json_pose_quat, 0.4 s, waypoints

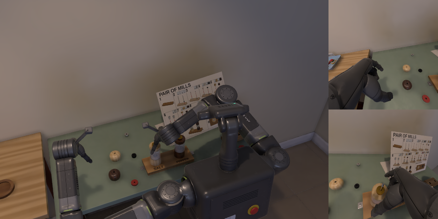R 417 151 153, 22 32 -92, 82 -57 0, 72, tips 15 -12 123, 15 106 124, 6 43 74, -10 41 63, -21 39 59. L 374 475 254, 11 -38 -92, -96 -29 1, 48, tips 15 -4 124, 15 -89 125, 7 -44 74, -10 -40 66, -22 -39 60. Base. Camera -531 452 1164, 73 -27 -63, -36 -93 -2
{"right": {"position": [0.417, 0.151, 0.153], "rotation": [0.092, -0.867, -0.457, -0.176], "gripper": 0.072, "thumb": [0.015, -0.012, 0.123], "index": [0.015, 0.106, 0.124], "middle": [0.006, 0.043, 0.074], "ring": [-0.010, 0.041, 0.063], "little": [-0.021, 0.039, 0.059]}, "left": {"position": [0.374, 0.475, 0.254], "rotation": [0.122, 0.787, -0.584, 0.158], "gripper": 0.048, "thumb": [0.015, -0.004, 0.124], "index": [0.015, -0.089, 0.125], "middle": [0.007, -0.044, 0.074], "ring": [-0.010, -0.040, 0.066], "little": [-0.022, -0.039, 0.060]}, "base": [0.000, 0.000, 0.000]}

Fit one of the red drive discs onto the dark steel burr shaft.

{"right": {"position": [0.415, 0.147, 0.165], "rotation": [0.094, -0.867, -0.456, -0.176], "gripper": 0.053, "thumb": [0.015, 0.002, 0.124], "index": [0.015, 0.094, 0.125], "ring": [-0.010, 0.040, 0.067], "little": [-0.020, 0.039, 0.059]}, "left": {"position": [0.373, 0.475, 0.254], "rotation": [0.121, 0.787, -0.584, 0.158], "gripper": 0.047, "little": [-0.021, -0.039, 0.059]}, "base": [-0.001, 0.000, 0.000]}
